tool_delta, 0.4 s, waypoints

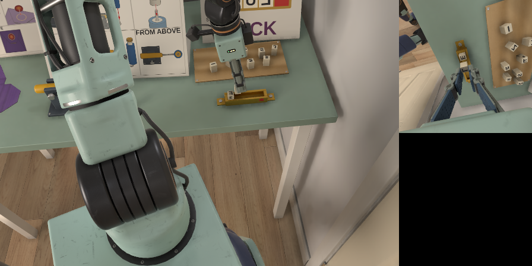R 51 664 614, 17 98 0, -6 1 100, 17. Base. Camera 1560, -7 82 57, 100 8 0

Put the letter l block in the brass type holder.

R504501515500500500492 B500500500
